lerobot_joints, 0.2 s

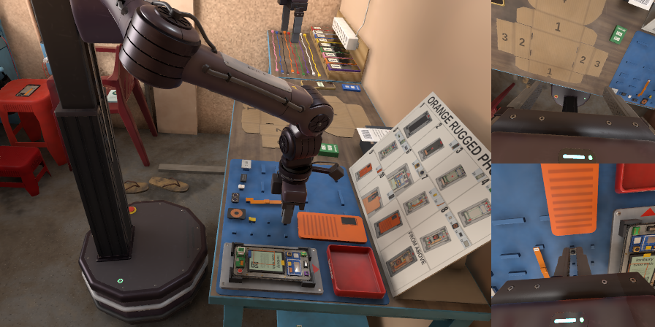R joints 60 73 -86 86 -64 -6 111, 418 -458 31, 0 0 -100, -18 -98 0, 11. L joints 118 9 -111 82 -78 30 161, 512 17 314, 0 0 -100, 0 -100 0, 110. Torso joints 797. Base. Camera 199 -1003 607, 16 78 -60, 99 -16 6
{"right_j1.pos": 59.7, "right_j2.pos": 73.4, "right_j3.pos": -86.1, "right_j4.pos": 85.8, "right_j5.pos": -63.9, "right_j6.pos": -6.5, "right_j7.pos": 111.2, "right_grip.pos": 10, "left_j1.pos": 118.2, "left_j2.pos": 9.4, "left_j3.pos": -110.7, "left_j4.pos": 82.3, "left_j5.pos": -78.4, "left_j6.pos": 29.5, "left_j7.pos": 160.8, "left_grip.pos": 100, "t1.pos": 797.2, "forward.pos": 0.0, "left.pos": 0.0, "turn_left.pos": 0.0}

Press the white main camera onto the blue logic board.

{"right_j1.pos": 61.3, "right_j2.pos": 76.1, "right_j3.pos": -84.7, "right_j4.pos": 85.2, "right_j5.pos": -66.7, "right_j6.pos": -4.7, "right_j7.pos": 108.4, "right_grip.pos": 6, "left_j1.pos": 118.2, "left_j2.pos": 9.3, "left_j3.pos": -110.7, "left_j4.pos": 82.3, "left_j5.pos": -78.4, "left_j6.pos": 29.5, "left_j7.pos": 160.9, "left_grip.pos": 100, "t1.pos": 797.2, "forward.pos": 0.0, "left.pos": 0.1, "turn_left.pos": 0.0}
